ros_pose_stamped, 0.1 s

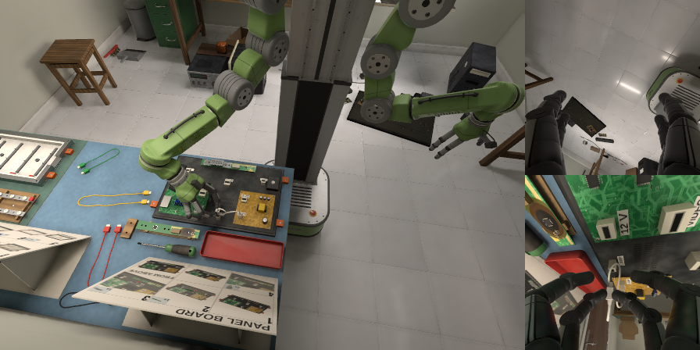R 471 -304 71, 18 56 -81, -98 20 -8, 44, tips 18 -30 130, 18 30 131, -18 6 143, -18 -15 146. L 126 523 141, -17 20 -96, 35 -90 -25, 126, tips 18 74 147, 18 -74 147, -18 -74 147, -18 74 147. Base. Camera 805 -94 825, -55 -7 -83, -14 99 1
right_pose: {position: {x: 0.4707, y: -0.3036, z: 0.0711}, orientation: {x: -0.613, y: 0.727, z: 0.164, w: 0.263}}
right_gripper: {position: 0.0441}
right_thumb: {thumb_x: 0.0184, thumb_y: -0.0301, thumb_z: 0.1304}
right_index: {index_x: 0.0184, index_y: 0.0300, index_z: 0.1308}
right_middle: {middle_x: -0.0184, middle_y: 0.0058, middle_z: 0.1426}
right_ring: {ring_x: -0.0184, ring_y: -0.0155, ring_z: 0.1460}
left_pose: {position: {x: 0.1261, y: 0.5230, z: 0.1410}, orientation: {x: -0.974, y: -0.185, z: 0.067, w: 0.116}}
left_gripper: {position: 0.1261}
left_thumb: {thumb_x: 0.0184, thumb_y: 0.0740, thumb_z: 0.1466}
left_index: {index_x: 0.0184, index_y: -0.0741, index_z: 0.1465}
left_middle: {middle_x: -0.0184, middle_y: -0.0741, middle_z: 0.1465}
left_ring: {ring_x: -0.0184, ring_y: 0.0741, ring_z: 0.1465}
base: {forward: 0.0000, left: 0.0000, turn_left: 0.000}

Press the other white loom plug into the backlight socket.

right_pose: {position: {x: 0.4710, y: -0.3036, z: 0.0606}, orientation: {x: -0.618, y: 0.707, z: 0.188, w: 0.287}}
right_gripper: {position: 0.0439}
right_thumb: {thumb_x: 0.0184, thumb_y: -0.0300, thumb_z: 0.1304}
right_index: {index_x: 0.0184, index_y: 0.0296, index_z: 0.1302}
right_middle: {middle_x: -0.0184, middle_y: -0.0110, middle_z: 0.1333}
right_ring: {ring_x: -0.0184, ring_y: 0.0018, ring_z: 0.1383}
left_pose: {position: {x: 0.1263, y: 0.5230, z: 0.1411}, orientation: {x: -0.974, y: -0.185, z: 0.067, w: 0.116}}
